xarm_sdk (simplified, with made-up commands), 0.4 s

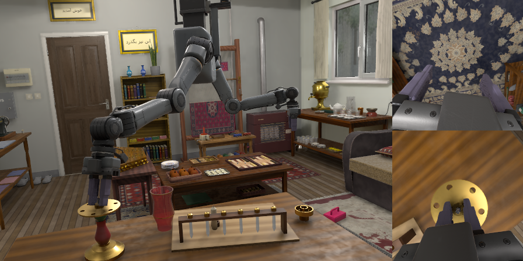R -188 -915 1010, -6 -37 -93, -99 15 0, 24. L 525 228 995, 0 0 -100, 0 -100 0, 94. Base. Camera 216 -1709 1340, -14 98 -17, 99 13 -6
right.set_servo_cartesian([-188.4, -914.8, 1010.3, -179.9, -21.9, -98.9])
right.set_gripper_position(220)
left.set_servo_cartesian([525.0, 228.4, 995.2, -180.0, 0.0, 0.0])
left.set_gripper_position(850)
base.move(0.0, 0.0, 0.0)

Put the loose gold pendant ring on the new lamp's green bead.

right.set_servo_cartesian([-188.6, -914.6, 1009.2, -179.9, -21.9, -98.9])
right.set_gripper_position(328)
left.set_servo_cartesian([524.9, 227.9, 995.1, -180.0, 0.0, 0.0])
